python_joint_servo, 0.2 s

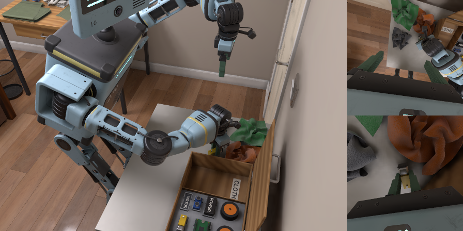R joints 92 9 -84 70 69 -85 16, 540 -18 31, 0 1 -100, 70 -71 0, 21. L joints 146 21 -105 80 -60 93 -125, 522 110 385, 0 0 -100, 0 -100 0, 110. Torso joints 437. Base. Camera 643 -932 1096, -22 69 -69, 96 29 -2
right.servo_j([1.603, 0.152, -1.459, 1.220, 1.209, -1.488, 0.283])
right.gripper.move(0.021)
left.servo_j([2.552, 0.374, -1.836, 1.397, -1.041, 1.631, -2.175])
left.gripper.move(0.110)
torso.move(0.437)
base.move(0.000, 0.000, 0.000)

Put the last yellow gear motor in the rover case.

right.servo_j([1.648, 0.172, -1.439, 1.273, 1.244, -1.540, 0.305])
right.gripper.move(0.000)
left.servo_j([2.553, 0.375, -1.836, 1.397, -1.041, 1.631, -2.175])
